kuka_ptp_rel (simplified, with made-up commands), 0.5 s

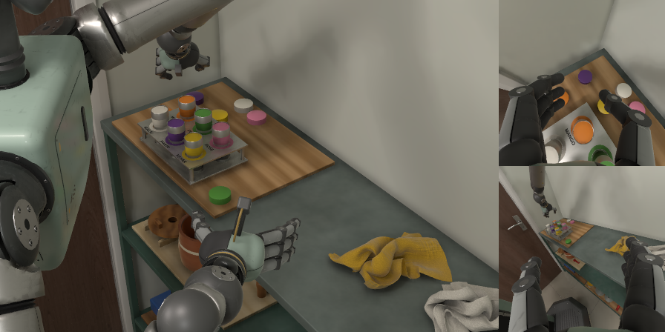R joints 14 40 0 140 -72 10 167, 384 -41 318, 15 94 -31, 97 -19 -13, 126, tips 0 -75 145, 23 74 147, 0 74 147, -23 74 147. L joints 110 19 117 118 16 -27 -35, 217 765 162, -1 70 -71, 100 0 -2, 54, tips 0 36 145, 23 -35 147, 0 -35 147, -23 -35 146. Torso joints 807. Base. Camera 422 -1006 1122, -2 81 -58, 100 1 -2

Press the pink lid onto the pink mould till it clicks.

R: PTP_REL {A1 -0.42, A2 0.21, A3 0.52, A4 -0.13, A5 0.06, A6 0.51, A7 -0.28}
L: PTP_REL {A1 0.28, A2 -0.29, A3 -0.22, A4 0.37, A5 0.20, A6 0.09, A7 -0.23}
L: GRIP(54.2)
SET_base({forward -13.6, left 44.5, turn_left -2.51})
